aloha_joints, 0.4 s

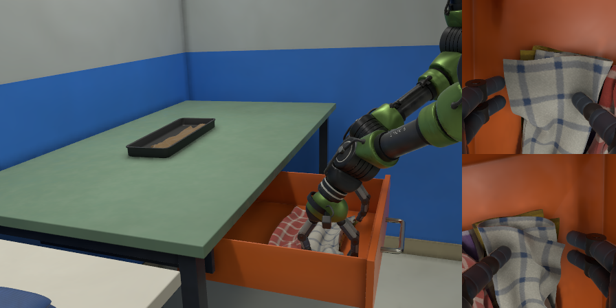R joints -37 -21 80 -40 -39 -110, 277 -119 688, -7 0 -100, -99 10 7, 59, tips 0 -39 146, 12 37 146, -12 38 147. L joints -37 -20 80 -39 -38 -112, 281 117 688, -7 0 -100, 99 7 -7, 71, tips 0 44 146, 12 -44 147, -12 -43 147. Torso joints 743. Base. Camera 136 1033 1204, 36 -89 -28, -93 -36 -5
[-0.644, -0.353, 1.396, -0.689, -0.666, -1.956, 0.56, 0.000, 0.044, 0.146, 0.012, -0.044, 0.147, -0.012, -0.043, 0.147, -0.652, -0.362, 1.405, -0.696, -0.682, -1.923, 0.47, 0.000, -0.039, 0.146, 0.012, 0.037, 0.146, -0.012, 0.038, 0.147, 0.743, 0.000, 0.000, 0.000]

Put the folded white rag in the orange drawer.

[-0.626, -0.348, 1.389, -0.696, -0.651, -1.962, 0.57, 0.000, 0.045, 0.146, 0.012, -0.044, 0.147, -0.012, -0.044, 0.147, -0.638, -0.364, 1.404, -0.706, -0.669, -1.924, 0.47, 0.000, -0.039, 0.146, 0.012, 0.038, 0.146, -0.012, 0.038, 0.147, 0.743, 0.000, 0.000, 0.000]
